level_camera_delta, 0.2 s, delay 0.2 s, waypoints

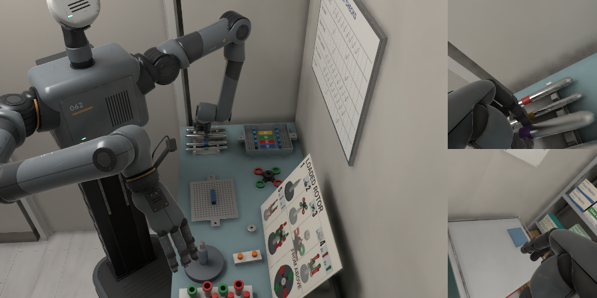R -120 704 497, 0 100 0, 58 0 -81, 96, tips 17 -13 122, 29 106 124, 6 107 125, -18 107 121. L -108 1135 1333, 0 100 -4, 32 -4 -95, 3, tips 15 -32 123, 25 -60 125, 6 -43 68, -13 -40 60. Base. Camera 1175, -2 67 74, 100 2 0

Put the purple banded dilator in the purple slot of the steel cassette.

R499500500 L506472498500499500497t502490497i499511496m500500497r500499497 B500500500
